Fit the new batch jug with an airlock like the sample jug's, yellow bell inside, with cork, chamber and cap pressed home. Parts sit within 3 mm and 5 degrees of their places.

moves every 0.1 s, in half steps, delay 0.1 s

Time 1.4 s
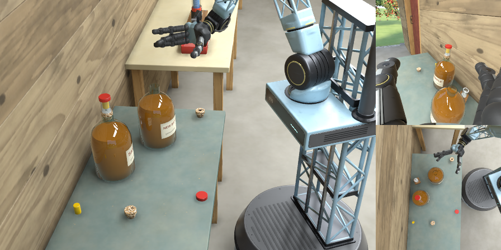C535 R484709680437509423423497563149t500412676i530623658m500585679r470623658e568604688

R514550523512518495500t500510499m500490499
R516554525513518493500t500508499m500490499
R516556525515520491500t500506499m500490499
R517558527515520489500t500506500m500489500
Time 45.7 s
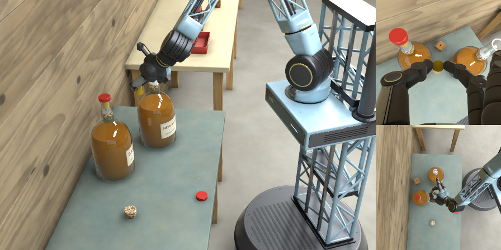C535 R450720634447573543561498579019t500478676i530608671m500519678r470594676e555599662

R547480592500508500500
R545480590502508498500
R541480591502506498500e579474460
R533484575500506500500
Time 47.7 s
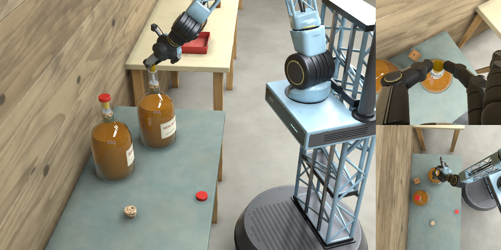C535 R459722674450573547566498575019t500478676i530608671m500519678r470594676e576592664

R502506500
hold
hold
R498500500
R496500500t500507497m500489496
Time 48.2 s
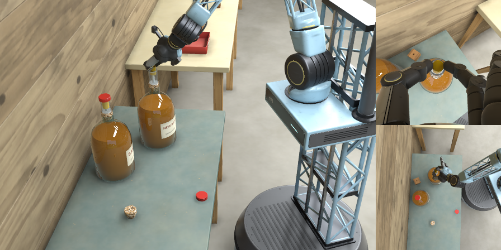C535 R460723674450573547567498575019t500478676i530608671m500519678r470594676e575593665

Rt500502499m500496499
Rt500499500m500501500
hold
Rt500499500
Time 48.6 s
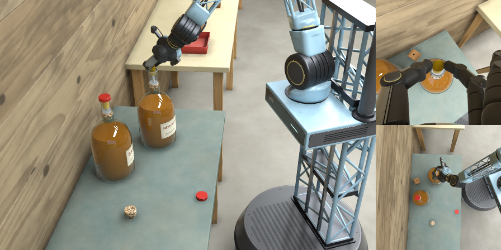C535 R459723674450573547567498575021t500476676i530608671m500521678r470594676e574593666

Rt500499500m500500499
Rt500497500m500502500
Rt500495500m500504500
Rt500496500
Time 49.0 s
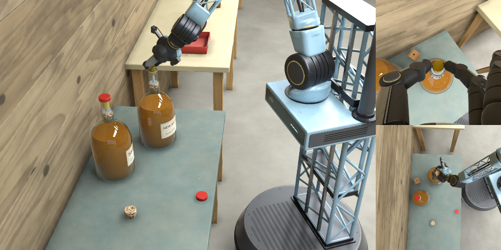C535 R459723674450573547567498575024t500475676i530608671m500522678r470594676e574593666

Rt500498500i500508495m500503500r500514493
Ri500511492r500520489
Ri500509494r500522487
Ri500509493r500516489
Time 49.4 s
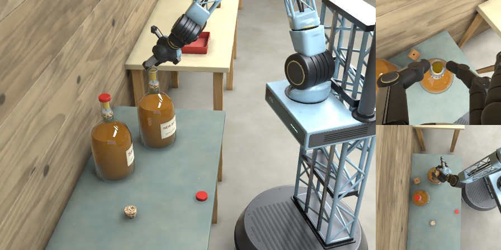C535 R459723674450573547567498575031t500472676i530615665m500525678r470609669e574593666

Ri500508493r500511491
Rr500507494
hold
Rt500491504i500503497m500509503r500503498
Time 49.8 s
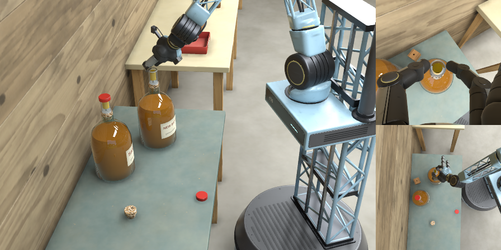C535 R459723674450573547567498575031t500472676i530622660m500526678r470622659e574593666

Rt500470507i500504496m500530506
Rt500449504m500551503
Rt500445497i500505496m500555497
Rm500539494
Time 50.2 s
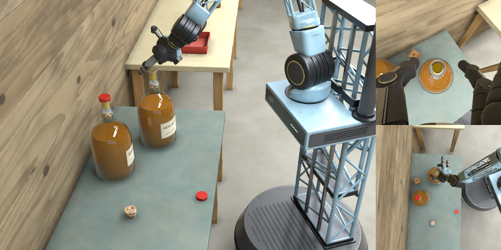C535 R459723674450573547567498575099t500439683i530621660m500562684r470625657e574593666

Rt500477494i500503497
Rt500489496
Rt500495498
R500498500
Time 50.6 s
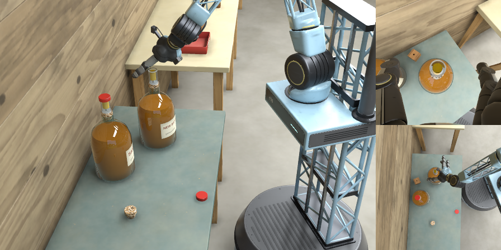C535 R459723674450573547567498575152t500409677i530625657m500590679r470625657e574593666

R500492498
R502488496
R505498485500496498500
R507514473498490496500
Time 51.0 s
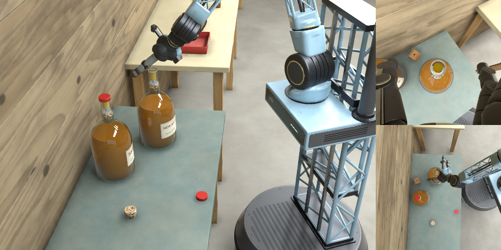C535 R459721673450573547566498575152t500407676i530625657m500590678r470625657e575593664

R512532457495484494500
R517544446495480494500
R520554438495478492500e478514524
R520560436493478491500t500502500m500498499e469518533
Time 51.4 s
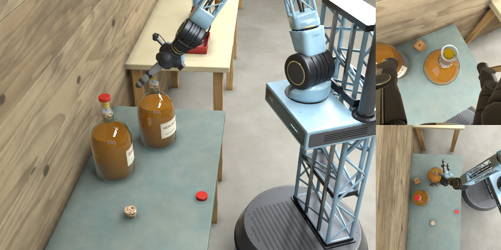C535 R462729664448576539557497582152t500407676i530625657m500590678r470625657e574593665

R522562436493476491500t500506500m500495499e463522534
R522564434495476490500t500509500m500492500e457524534
R524564433495476490500t500510500m500491500e453528535
R524564433495476492500t500510500m500490500e449532533
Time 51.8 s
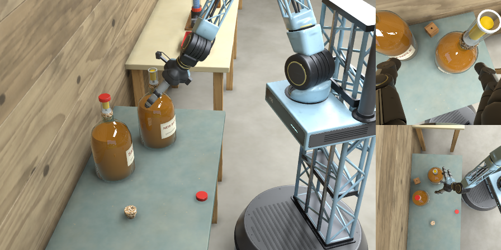C535 R467742649448581527542496591146t500414676i530625657m500584678r470625657e566597672

R526562435495476492500t500509500m500489500e445534533
R528562435497476490500t500508500m500489500e441538532
R528562435497476490500t500506500m500489500
R528564433497476490500t500506500m500489500
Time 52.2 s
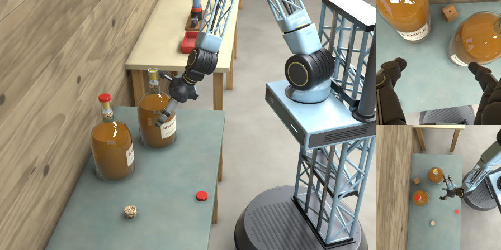C535 R472755635449585516525496597123t500425676i530625657m500570678r470625657e554605678

R530562435497476490500t500506500m500489500
R530562435497474492500t500507499m500489500
R530560435499474492500t500508499m500489500e425556513
R532562435499476492500t500508499m500488500
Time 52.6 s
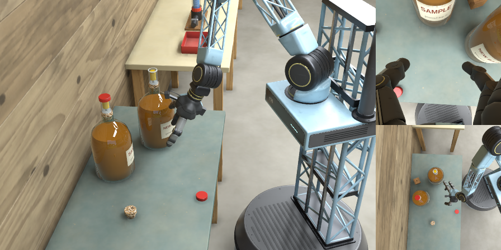C535 R479769621452588506507497600103t500432676i530625657m500557678r470625657e540614681

R534562434499476492500t500509500m500488496
R536560436499476492500t500509500m500488491
R534560436501476492500t500510500m500491489e428562485
R534560436501476492500t500510500e428566479
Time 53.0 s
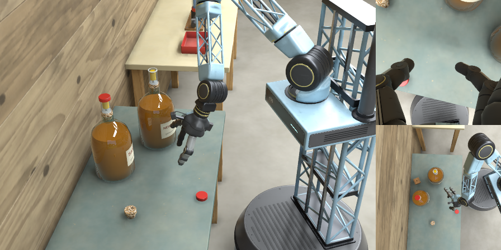C535 R486782607457590498489497599078t500441676i530625657m500542672r470625657e523627680

R536560436501476492500t500509499m500497494e431564472
R538558436501476492500t500510495e434564464
R540558436501476492500t500511490m500499498e436564460
R538556438501476494500t500509491m500499499
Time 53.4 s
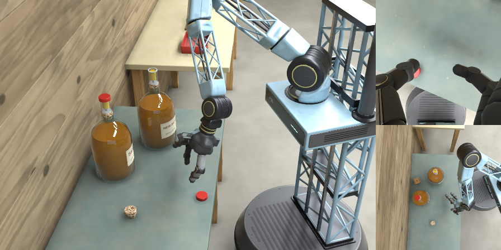C535 R494795594463593493471496596062t500452674i530625657m500537665r470625657e508641674

R537552442501476494500t500502502i500497502m500496499r500499501
R533548449501478494500t500498501i500500501m500501500r500500499
R526536461502484496500t500502495
R518524474500490498500t500503497i500501500m500498500r500499500
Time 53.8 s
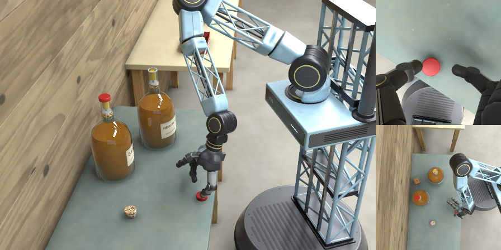C535 R501805582469594489456496590056t500457670i530623658m500536664r470623658e497653664

R511510487t500501496i500501499m500501500r500503497
Rt500501496r500503497
Rr500503497
hold
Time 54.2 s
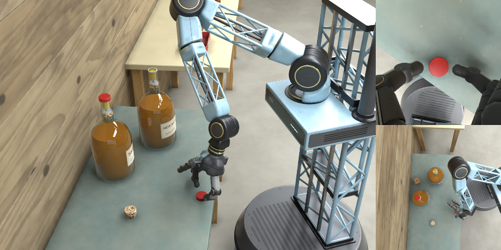C535 R503807580470594487453497588053t500460664i530624657m500537664r470619662e494657660

R500502500r500503497
R500510500r500503497
R498518500e490524503
R498524502e486532505
R498526502e486532503
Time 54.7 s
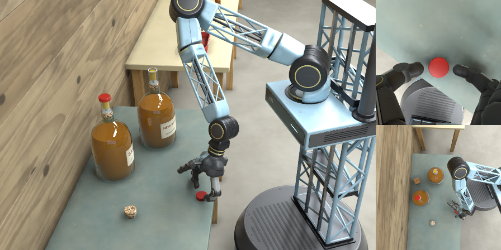C535 R503809580470594487453497588053t500461662i530625656m500537664r470616664e493659661

R498524502r500506495e488528501
R498520500e492524501
R498514502t500499501r500506495e494516503
R498512504t500503497m500496496r500506494e496514504
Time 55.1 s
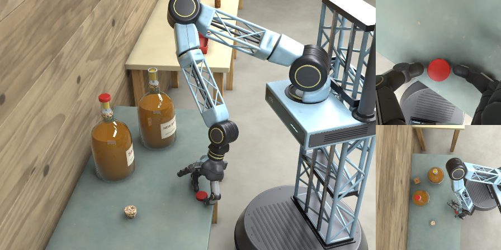C535 R503813580470594488453497588053t500462661i530625656m500537664r470619662e491664660

Rt500506498m500493496e496512504
Rt500510498m500490496
Rt500499502i500500501m500501500r500502498
Rt500501499i500497503m500497498r500501500
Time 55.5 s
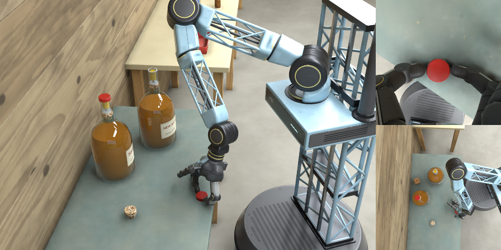C535 R503814580470595488453496588042t500466658i530625656m500532661r470622659e491665660

Rt500501499i500493506m500494497r500496504
Rt500506499i500493506m500490497r500492507
Rt500506499i500492506m500492498r500493506
Ri500492506r500491507
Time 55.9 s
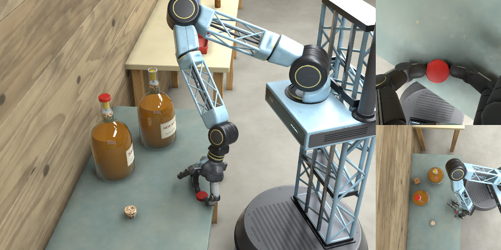C535 R502815580469595488453496588040t500466657i530620661m500529659r470623659e490665660

Ri500492506r500489508
Ri500492505r500489509
Ri500492505r500488509
Ri500492505
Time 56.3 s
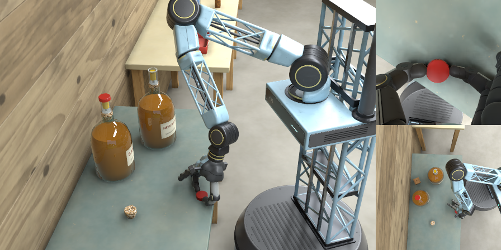C535 R502814581469595490454494588039t500467658i530611668m500530660r470619662e490664659

Ri500492505
Ri500492505
R500498496
R500482496
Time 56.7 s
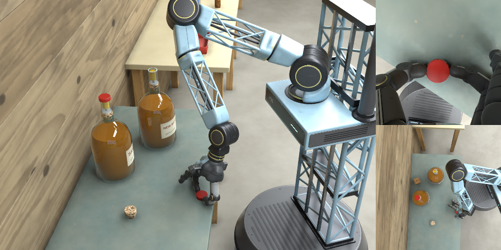C535 R502814581469595491453493588039t500467658i530601674m500530660r470617664e490664658

R500464500
R498450504
R493434515496504498500t500503499i500500499m500495499e545426530
R489418527498510498500t500502499i500503498m500497499r500507496e564404534
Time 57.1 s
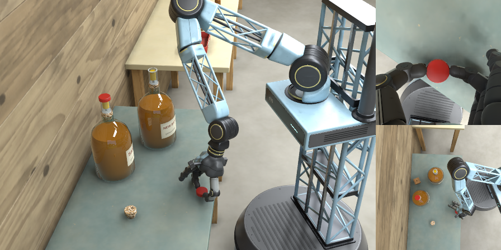C535 R502808581469594488453496588039t500467658i530598675m500530660r470604673e494656660

R482410544500516500500i500506496r500509494e580390537
R477412554500520500500t500503499m500496499
R474420563500522498500i500503498m500495498r500504497
R470424567500522498500t500504499i500499501m500494498r500499500
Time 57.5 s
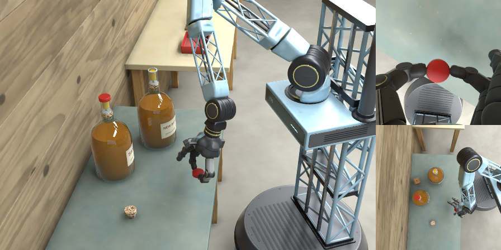C535 R499790589468594491463496593040t500467658i530602672m500530660r470611668e510635667

R469426571500524500500i500496502m500493498r500497502e604410520
R467430571500524500500t500505499i500494503r500494504e604420514
R467434575500526500500i500494503r500492505e601428506
R465434576500526500500r500494503e599436501
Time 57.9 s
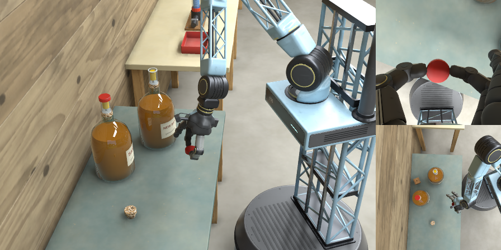C535 R492774604468595496480497598039t500467658i530600674m500530660r470609669e532615672

R465434576502526500500t500504499i500497502e593446501
R465436578502526498500i500498501r500497502
R465438578500526498500t500504498m500492497r500495503
R463438578500526500500
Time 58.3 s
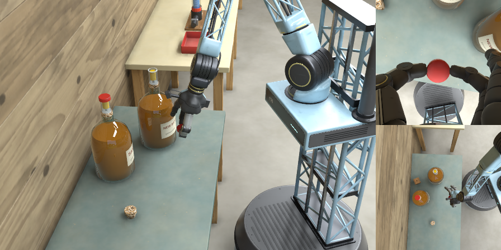C535 R485760620468595503499497600039t500468658i530596676m500530660r470603673e552604673

R463440580500528500500r500498501
R463440580502528500500
R463438578502526502500
R465438578500526502500
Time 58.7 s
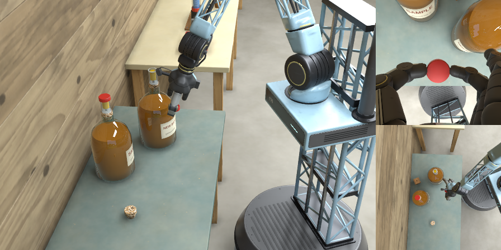C535 R478747637470595509519497598039t500468657i530595676m500530660r470599675e566599675

R465438578500526500500
R463438580502526500500
R463440576502526500500
R465444572502524502500
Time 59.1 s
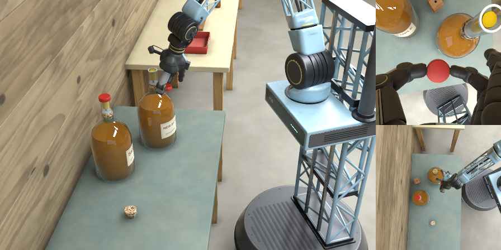C535 R470734653472595514537497593039t500468657i530595676m500530660r470599675e574597678

R472452561500520502500
R480466542500514502500
R490482523502508500500
R495492509502504500500t500503499m500495498
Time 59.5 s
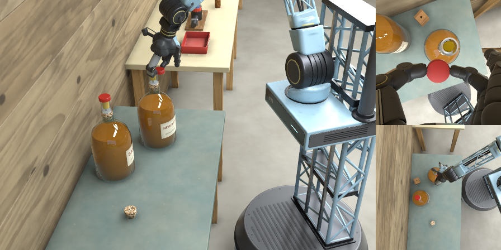C535 R464724666473595518550498586039t500468657i530595676m500530660r470599675e577597679

Rt500501500i500505497m500496499r500502498
Ri500509495r500505497
Ri500511494r500507496
R495502507t500502499i500509495r500507496
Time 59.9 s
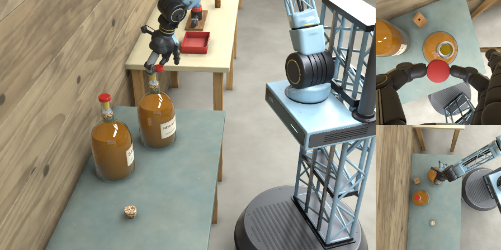C535 R464723667474595519552497586040t500467658i530598674m500530661r470601674e577597679

R486502519
R477502532i500504498r500503498
R472504539
R475510533
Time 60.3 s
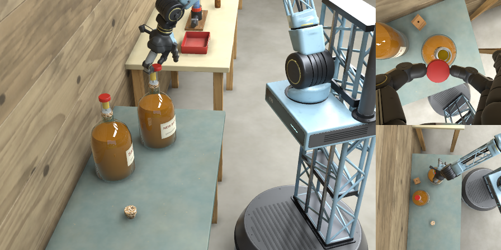C535 R461723671474595520552497586040t500467658i530607669m500530661r470607670e575599682

R484516520
R495518507r500501499
R500514500
R502514500
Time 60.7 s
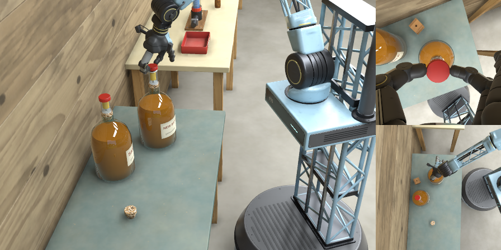C535 R457726675474595519551497586040t500467658i530609669m500530661r470608669e571602687

R500518502
R500516500
hold
hold
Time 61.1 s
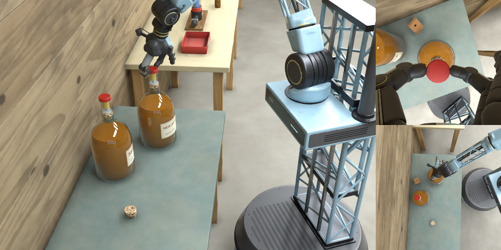C535 R457730676474595519552497586040t500467658i530609669m500530660r470609669e570603687

hold
R500502500
hold
Rm500497499
Rt500501500m500499500
R500500500t500499500m500501500
hold
Rt500498500m500501500
Rm500501500
Rt500496501m500503500
Rt500493506i500505497m500507505r500505497
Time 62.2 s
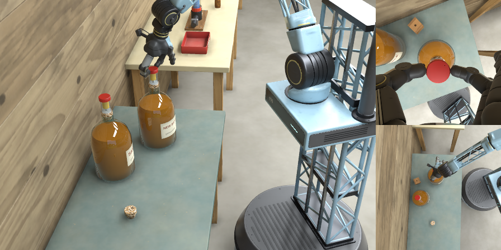C535 R457730675474595519552497586043t500466657i530609669m500532661r470609669e570603687

Rt500491511i500510493m500509510r500510493
Rt500489515i500512491m500511514r500512491
Rt500491513i500510492m500508512r500510492
Ri500507494m500504508r500507494
